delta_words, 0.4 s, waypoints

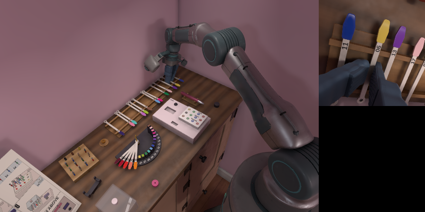R 4 750 890, -15 97 -17, -63 -23 -74, 6. Camera 768, -4 73 69, 100 6 0

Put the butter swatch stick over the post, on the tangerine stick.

R left 1 up 50 near 10 tipaway 1 close 2
